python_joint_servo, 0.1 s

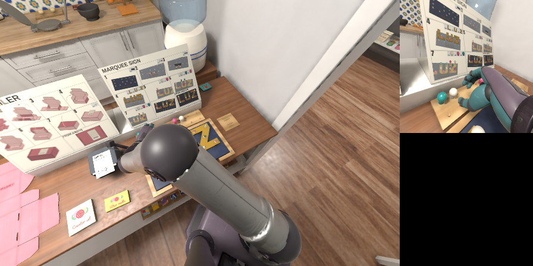R joints -87 52 5 90 88 -59 -16, 226 597 76, 34 43 -84, 93 -1 37, 32, tips 15 23 125, 24 70 125, 6 70 126, -10 41 65, -21 40 59. Torso joints 688. Base. Camera 1 187 717, 46 22 -86, 44 -90 0
arm.servo_j([-1.524, 0.911, 0.085, 1.568, 1.542, -1.033, -0.287])
arm.gripper.move(0.032)
arm.move_thumb(0.015, 0.023, 0.125)
arm.move_index(0.024, 0.070, 0.125)
arm.move_middle(0.006, 0.070, 0.126)
arm.move_ring(-0.010, 0.041, 0.065)
arm.move_little(-0.021, 0.040, 0.059)
torso.move(0.688)
base.move(0.000, 0.000, 0.000)

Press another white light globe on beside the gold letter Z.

arm.servo_j([-1.529, 0.920, 0.082, 1.557, 1.528, -1.035, -0.259])
arm.move_ring(-0.010, 0.040, 0.066)
arm.move_little(-0.021, 0.039, 0.060)
